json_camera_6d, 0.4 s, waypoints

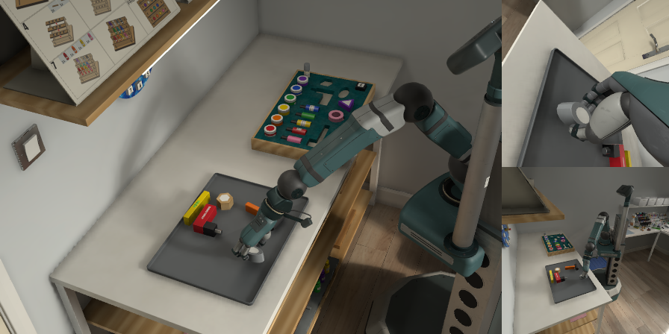R 2 226 1695, -10 59 80, -79 44 -42, 31, tips 16 24 124, 21 68 125, 3 70 125. Base. Camera 1338, -6 -75 -66
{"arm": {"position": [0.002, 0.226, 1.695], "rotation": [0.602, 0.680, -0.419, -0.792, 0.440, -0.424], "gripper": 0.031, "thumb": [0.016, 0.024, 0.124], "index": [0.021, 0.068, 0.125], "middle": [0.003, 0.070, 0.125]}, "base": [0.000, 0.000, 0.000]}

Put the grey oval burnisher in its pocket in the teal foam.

{"arm": {"position": [0.031, 0.153, 1.718], "rotation": [0.525, 0.718, -0.458, -0.847, 0.385, -0.367], "gripper": 0.016, "thumb": [0.016, 0.033, 0.122], "index": [0.020, 0.062, 0.123], "middle": [0.004, 0.067, 0.124]}, "base": [0.000, 0.000, 0.000]}
